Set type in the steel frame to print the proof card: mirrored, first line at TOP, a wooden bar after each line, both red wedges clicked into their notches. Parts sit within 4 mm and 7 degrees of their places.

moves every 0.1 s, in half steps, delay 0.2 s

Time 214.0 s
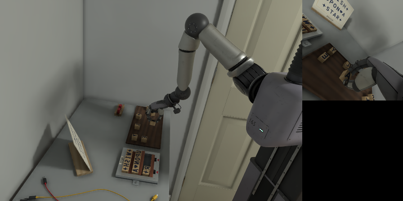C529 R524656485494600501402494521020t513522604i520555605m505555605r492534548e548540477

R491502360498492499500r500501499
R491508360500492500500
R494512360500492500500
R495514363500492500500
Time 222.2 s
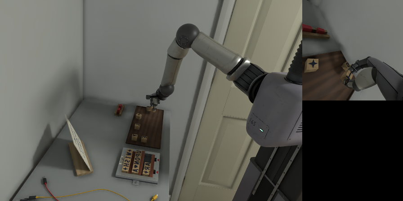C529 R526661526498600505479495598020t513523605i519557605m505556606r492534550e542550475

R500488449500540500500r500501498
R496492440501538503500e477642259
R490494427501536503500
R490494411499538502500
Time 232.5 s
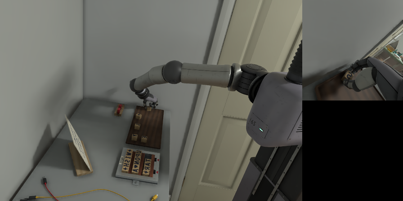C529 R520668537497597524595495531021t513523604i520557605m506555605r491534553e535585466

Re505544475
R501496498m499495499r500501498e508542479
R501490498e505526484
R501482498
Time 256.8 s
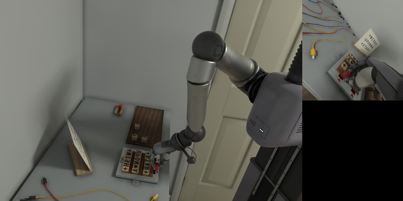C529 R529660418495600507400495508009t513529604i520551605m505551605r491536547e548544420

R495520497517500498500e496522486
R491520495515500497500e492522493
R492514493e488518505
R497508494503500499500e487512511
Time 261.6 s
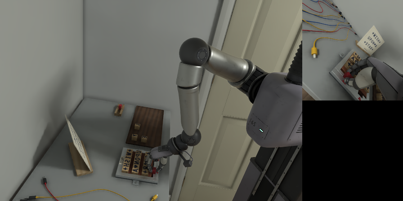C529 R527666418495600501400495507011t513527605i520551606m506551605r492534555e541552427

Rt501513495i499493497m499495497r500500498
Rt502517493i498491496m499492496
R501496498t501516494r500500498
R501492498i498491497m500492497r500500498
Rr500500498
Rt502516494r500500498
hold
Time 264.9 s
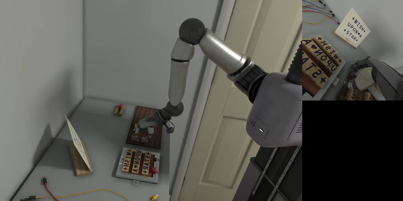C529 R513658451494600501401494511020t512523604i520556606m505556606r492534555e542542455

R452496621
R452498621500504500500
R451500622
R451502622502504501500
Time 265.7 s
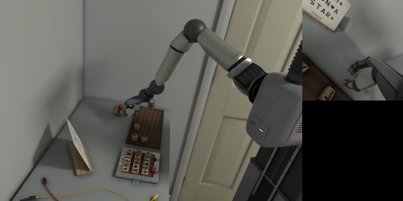C529 R495658496495600501401495515020t512523604i520556606m505556606r492534555e550547486

R452510618500504500500
R457508609
R464506597502504501500
R473502577502504501500
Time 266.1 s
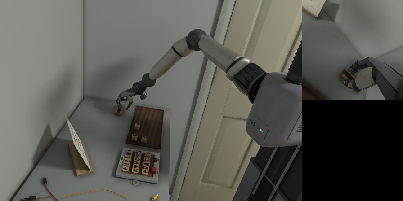C529 R486660516495600501401495516020t512523604i520556606m505556606r492534555e558559501

R484500555502504501500
R490498533
R494498518
hold
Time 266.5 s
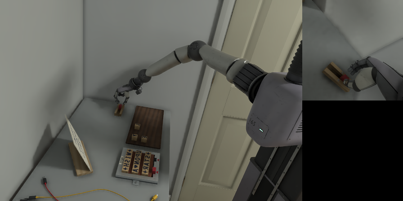C529 R482661528495600501402495518020t512523604i520556606m505556606r492534555e563572508

hold
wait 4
R500496496
hold
hold
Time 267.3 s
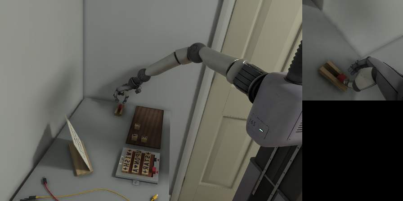C529 R481661531495600501402495518020t512523604i520556606m505556606r492534555e563574508

hold
R502506497
R503514495500502500500
R502522497
R502524497
R501522498
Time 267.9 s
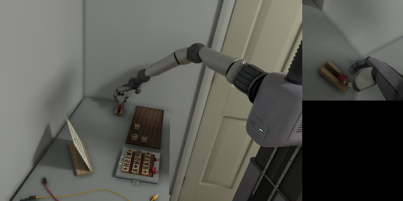C529 R481661530495600501402495518020t512523604i520556606m505556606r492534555e563575508

R501516498
R502510497
hold
hold
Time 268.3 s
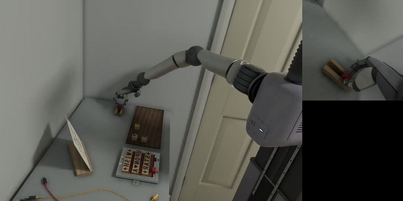C529 R481666530495600501402495519020t512523604i520556606m505556606r492534555e562578507

Rt501504500i500495500m500495500
Rt501505500i500494500m500494500
Ri500493500m500494500
Rt500504500i500493499m500494499
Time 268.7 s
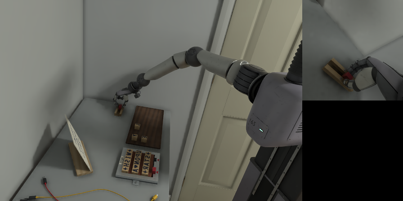C529 R481667530495600501402495519018t512523604i520555606m505555606r492534555e562579507

Rt500499500m500498500
Rt500505499i499498499m500498499
Rt501510497i499497499m499497498r500500498
Rt501511497i499498499
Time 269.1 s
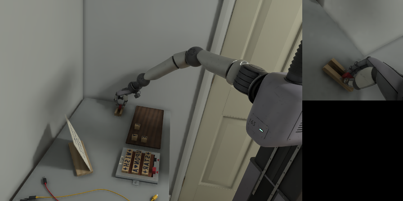C529 R481667530495600501402495519010t512525605i521548606m506549606r492534555e562579507

R503496499t501511497i499495499m500495498r500500497
R501490498t501509497i499495498
R501480498r500500498
R500468496r500500498
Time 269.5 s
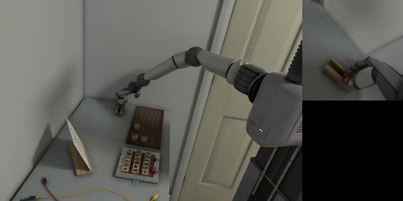C529 R481667530495600501402495519009t512527604i520549606m505549605r492534553e562579507

R502458497
R505456491r500500498
R507460483
R516470465502498501500
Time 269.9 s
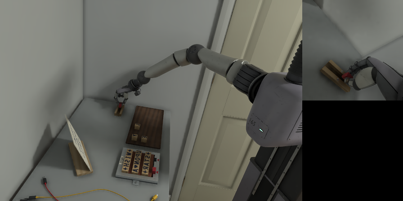C529 R481664530495600501402495519009t512527604i520548605m506549605r492534551e562575508

R527480446502496501500r500501498
R540484424503496499500
R552486408
R560488398503498499500
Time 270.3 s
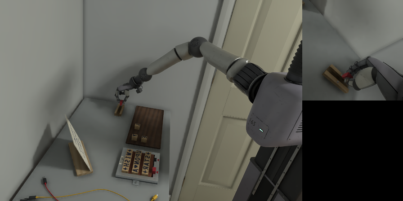C529 R482658526494600502402494518009t512527604i520548605m506549605r492534549e562566507

R563488393503498499500t502509498r500501499
R565490390
R563492389501496498500
R564496387502496497500
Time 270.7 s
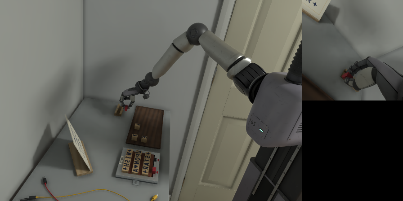C529 R491656508494600503401494516009t513527604i520548605m506549605r491535547e555550494

R562498386504496498500
R563500384503496499500
R562502383
R562504383501496498500
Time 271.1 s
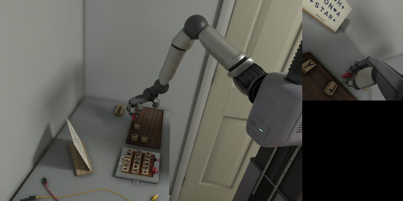C529 R502655489495600504401494514009t513527605i520548605m506549605r491536547e548542478

R561506385501496498500
R562508386503496499500
R561510385503496499500
R562512386
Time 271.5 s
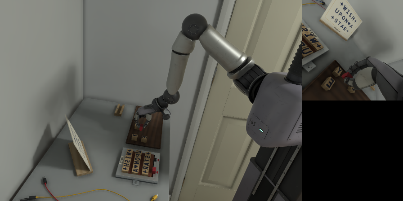C529 R512655469495600505401494512009t513527605i520548605m506549605r491536547e544539462

R560514387501496498500e491518416
R555512398501496498500
R547512412503496499500
R538508432502496501500
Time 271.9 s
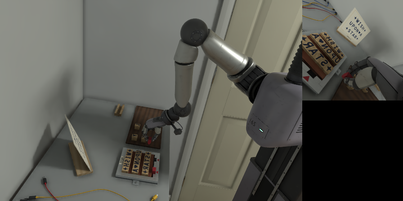C529 R522657450495600506401494510009t513527605i520548605m506549605r491536547e542541446

R527506451
R516504468500498500500
R510502483t500510497i499496499r500501500
hold
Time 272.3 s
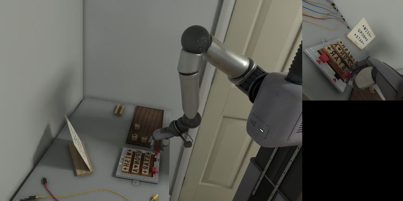C529 R529659437495600508400494508009t513527605i520548605m506549605r491536547e542544435

hold
hold
hold
hold
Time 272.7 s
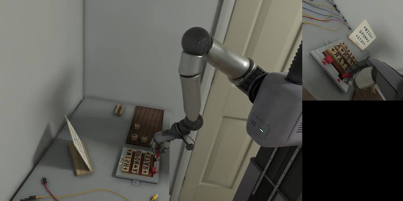C529 R530660435495600508400495508009t513527604i520549606m506549605r491536547e542545434

hold
R500500500
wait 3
R498508496510500499500
R495516493519502499500
R492520490522502499500
R489520491517502498500
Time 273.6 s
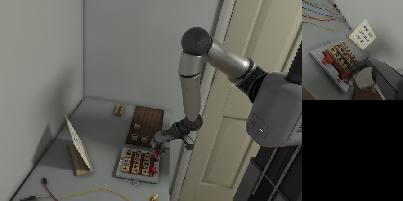C529 R529660435495600509400495507009t513527604i520549606m506549605r491536547e542545433

R492514490
hold
R501504498487500502500
R504504505476500502500
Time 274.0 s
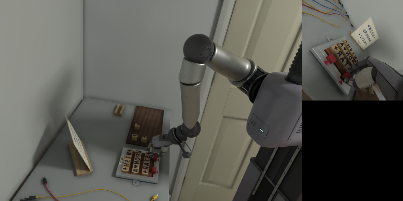C529 R528663434496598519400495508009t513527604i520549606m506549605r491536547e543548426

R504506509471500502500
R502508508476500502500
R501510505485500503500
R502510501
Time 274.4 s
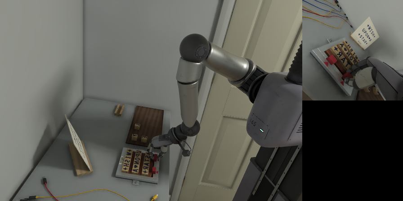C529 R528664434496599509400495509009t513527604i520549606m506549605r491536547e540549432

hold
hold
hold
R503498499t501508498i500497499m499497499
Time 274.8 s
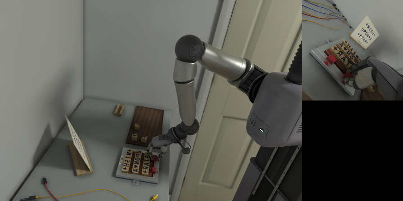C529 R528666435495600502401494509009t513527604i520549606m506549605r491536547e538552436

Rt500503500i500499500m500499500
R501496498t500499500i500501500m500501500
R501494498t500498500i500502500m500502500
R504488500500498500500t500497500i500503500m500503500
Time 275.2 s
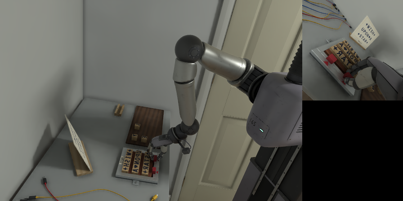C529 R528666435495600502401494509009t513527605i520549606m505549606r491536547e538552436

R508482502498496499500t500497500i500503500m500503500
R515480502498496496500t500499500i500504500m500504500r500499502
R522484499498498492500r500498505
R522492499498500492500t500501500m500501500r500498505
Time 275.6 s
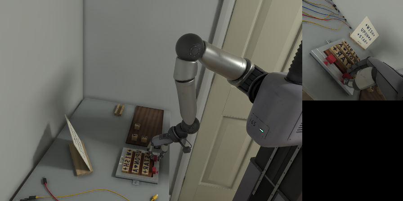C529 R528665435495600502400495508015t512524605i520552606m506552606r491536547e539550436

R515500497497500494500r500498505
R511510497r500499504
R505518499r500500503
R505524499
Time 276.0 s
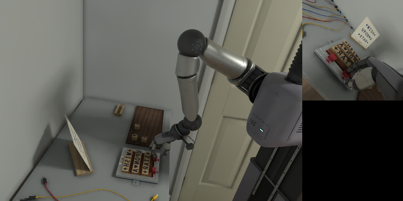C529 R531663435498600501400498507018t512524605i520555606m506555606r492534551e540548438

R505530499i499500500m500501500
R505532499
R504528500
R506518501i500501501m500502501
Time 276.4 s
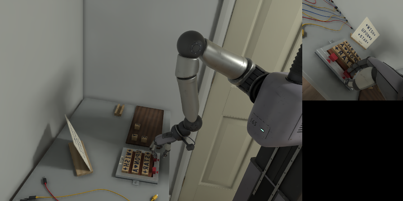C529 R531664435497600500400497507017t512524605i520554605m505553605r492534555e539549438

R506508501502500492500m500503502
R506500501
R502494501
R493494500502500501500i500501501m500502501
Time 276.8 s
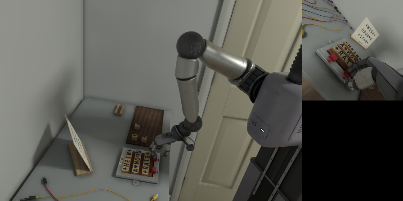C529 R531664435497600499400497507017t512524605i520554605m505553604r492534555e539550438

R483496502500500507500
R481504501i500499500m500499500
R486512501500500507500
R491516499
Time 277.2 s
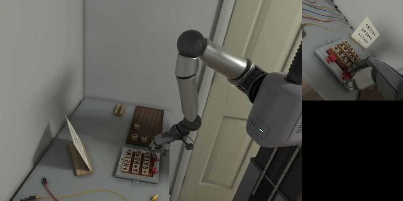C529 R531663435498600500400498507018t512524605i520555606m505556606r492534555e539548438

R497516498
Rr500500501
R501504498
Rm500501500
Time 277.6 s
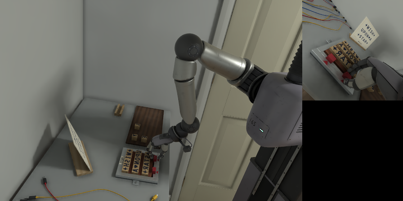C529 R528666435495600500400495507017t512524605i520554606m505554606r492534555e538552438

Rt500505500i500495500m500495500
Rt500506500i500494500
Rt500506500i500494500m500495500
Rt500502499i500498499m500499499
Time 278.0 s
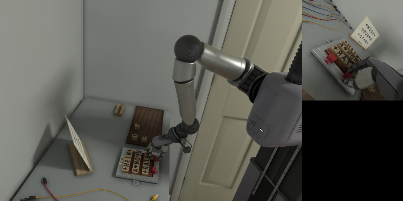C529 R528666435494600500400494507015t512525605i520553606m505553605r492534556e538552437

Rt501508497i499495498m500496498r500500499
Rt502515495i499493497m500493497r500500497
Rt502518493i498490496m499491496
R501496498
R501492498r500500498
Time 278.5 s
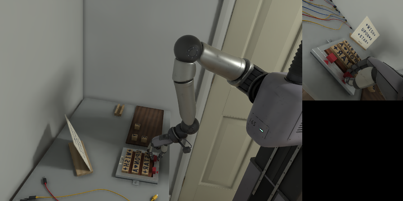C529 R528666435494600500400494507009t513528604i520550606m506550605r492534555e538552438

Rr500500498
Ri499491497r500500498
hold
Rr500500498
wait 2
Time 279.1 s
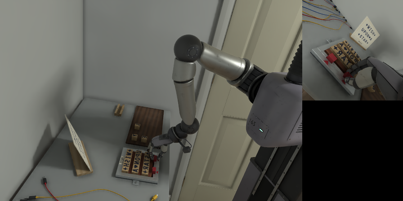C529 R528666435495600500400495507008t512529604i520550605m505550605r492534551e538552438

Rt501509497i499495498m500496498
R503496499t500501500i500501500m500501500r500500501
Rt500499500i500502500m500502500
R503494499t500498500i500503500m500503500
R503492499t500497500i500503500m500503500
R501490498
R501486498i500502500r500500502
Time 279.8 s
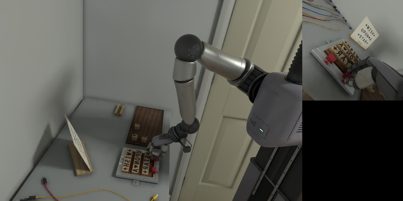C529 R528666435494600500400494507013t512526605i520552606m505552605r492534550e538552438

R501482498t500497500i500503500m500503500r500500503
R499476502t500489500i500511500m500511500r500500504
R496472507t500487500i500514500m500514500
R484466516r500500502
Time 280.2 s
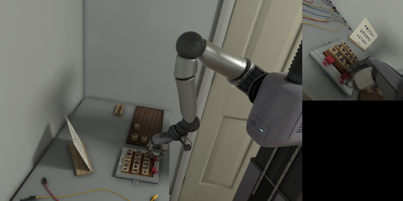C529 R528663435494600500400494507020t512523605i520555606m505555606r492534553e539550438

R473460526
R465456535i500501500
R462454538
R466458534
